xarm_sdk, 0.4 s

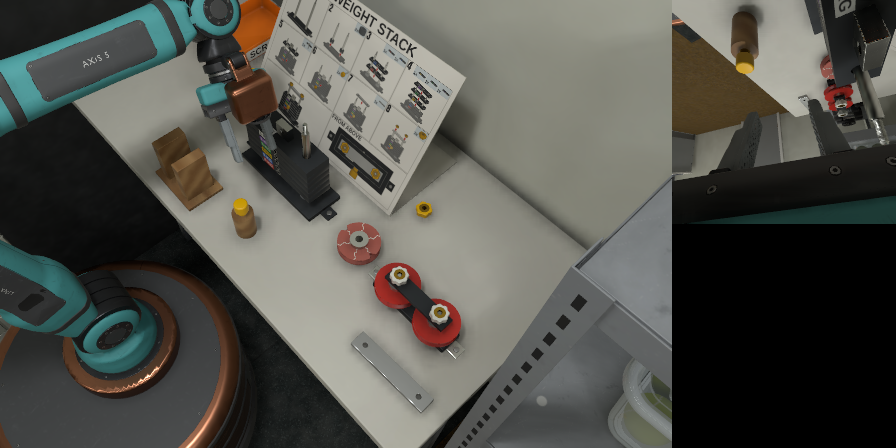R 330 -276 183, -41 -50 -76, 81 -59 -5, 50. Camera -195 -677 1001, 47 22 -85, 43 -91 0
arm.set_servo_cartesian([330.0, -276.2, 182.6, -176.3, 40.1, 56.1])
arm.set_gripper_position(386)

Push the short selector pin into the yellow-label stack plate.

arm.set_servo_cartesian([272.5, -267.0, 121.7, -178.9, 55.8, 46.2])
